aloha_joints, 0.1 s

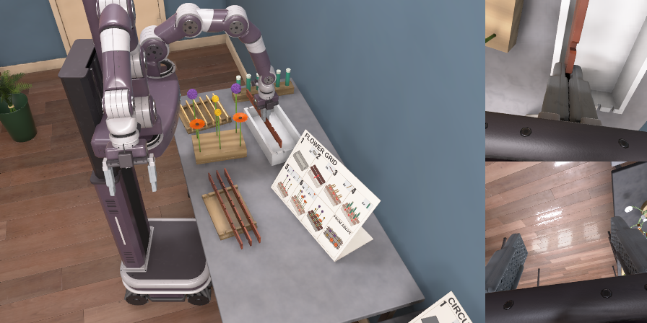R joints 82 -13 6 126 0 40 0, 103 -499 574, 5 -35 -94, 99 14 0, 94. L joints 7 58 25 77 0 20 -76, 480 241 174, 0 0 -100, 93 37 0, 6. Torso joints 887. Base. Camera 385 -1234 1442, 0 69 -72, 100 0 0
[0.126, 1.005, 0.441, 1.342, 0.006, 0.351, -1.324, 0.06, 1.435, -0.222, 0.105, 2.202, -0.001, 0.697, -0.001, 1.00, 0.887, 0.000, 0.000, 0.000]

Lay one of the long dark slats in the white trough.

[0.130, 1.020, 0.441, 1.331, 0.006, 0.348, -1.328, 0.00, 1.435, -0.223, 0.105, 2.201, -0.002, 0.698, -0.001, 1.00, 0.887, 0.000, 0.000, 0.000]
